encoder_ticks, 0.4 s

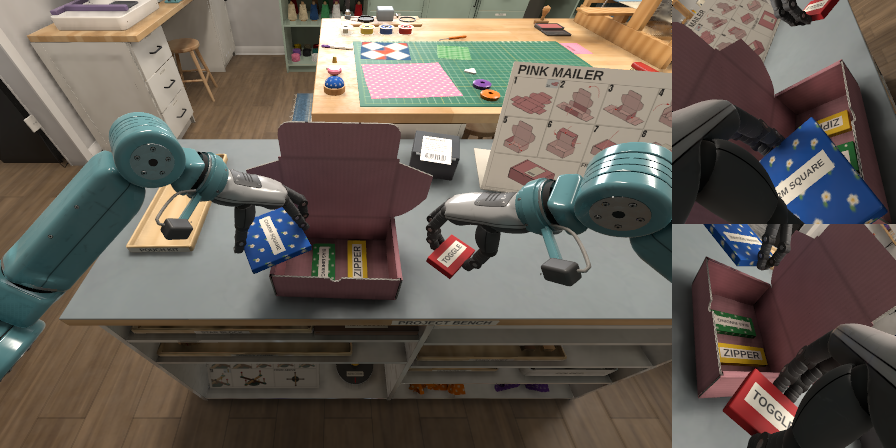R joints 46 54 -35 130 64 -75 12, 441 -180 953, 4 3 -100, 71 71 5, 40, tips 16 16 124, 21 71 125, 5 71 126. L joints 53 33 -38 111 66 -82 -10, 483 106 944, 2 -3 -100, -45 89 -3, 96, tips 15 12 123, 21 -102 125, 4 -101 125. Torso joints 277. Base. Head 0 48. Camera 158 0 1330, 67 0 -74, 0 -100 0
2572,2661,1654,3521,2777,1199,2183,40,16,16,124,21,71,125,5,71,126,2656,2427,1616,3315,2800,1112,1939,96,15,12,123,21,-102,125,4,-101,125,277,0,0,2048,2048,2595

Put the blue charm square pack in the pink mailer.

2571,2661,1654,3521,2778,1200,2183,25,16,28,123,21,64,124,4,66,124,2743,2288,1541,3128,2858,1104,1746,83,15,0,126,21,-97,127,4,-94,126,277,0,0,2048,2048,2595
